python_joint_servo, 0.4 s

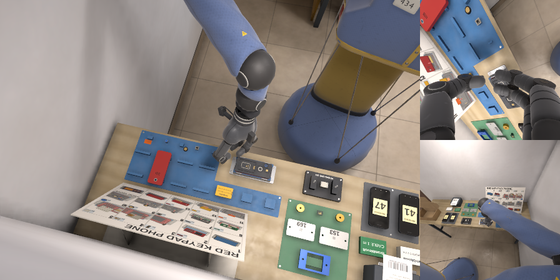R joints 113 56 -119 125 -70 -12 -1, 687 -330 78, 29 -3 -96, -88 38 -28, 16, tips 0 -20 158, 15 18 160, -15 18 160. Torso joints 616. Base. Camera 1007 -214 1012, -33 -20 -92, -46 89 -3
arm.servo_j([1.967, 0.974, -2.072, 2.186, -1.224, -0.201, -0.012])
arm.gripper.move(0.016)
arm.move_thumb(0.000, -0.020, 0.158)
arm.move_index(0.015, 0.018, 0.160)
arm.move_middle(-0.015, 0.018, 0.160)
torso.move(0.616)
base.move(0.000, 0.000, 0.000)

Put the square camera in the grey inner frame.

arm.servo_j([1.968, 1.045, -2.075, 2.142, -1.243, -0.198, 0.336])
arm.gripper.move(0.012)
arm.move_thumb(0.000, -0.018, 0.159)
arm.move_index(0.015, 0.017, 0.160)
arm.move_middle(-0.015, 0.017, 0.160)
base.move(0.000, 0.000, -0.001)
